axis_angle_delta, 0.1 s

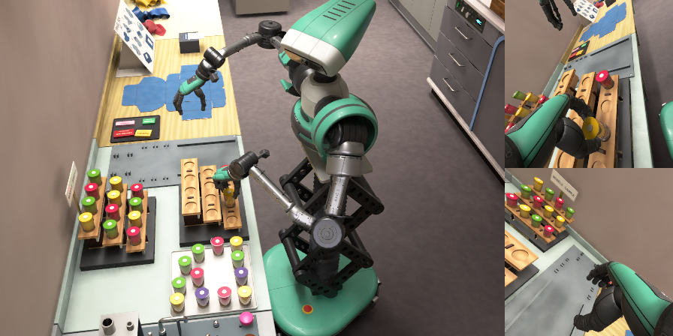R 439 -293 253, 0 0 -100, 100 -1 0, 69, tips 15 4 124, 21 89 126, 4 89 125, -13 89 122, -28 89 109. L 367 52 117, 2 0 -100, -50 87 -1, 38, tips 16 -19 125, 24 -71 125, 7 -73 125, -10 -43 56, -22 -42 51. Base. Camera 564 1362 1297, -16 -76 -63, -97 23 -2

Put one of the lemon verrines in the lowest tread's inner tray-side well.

right position: 0.0 0.0 0.0; gripper: 7.0; thumb: 0.0 0.0 0.0; middle: 0.0 0.0 0.0; little: 0.0 0.2 0.0
left position: 0.0 0.0 -0.4; rotation: 0.85 0.29 -0.43 0.1; gripper: 2.3; thumb: 0.1 -1.3 -0.2; index: -0.1 0.7 -0.1; middle: 0.0 0.5 -0.1; ring: 0.0 0.1 0.0; little: 0.0 0.0 0.0
base: 0.0 0.0 0.0
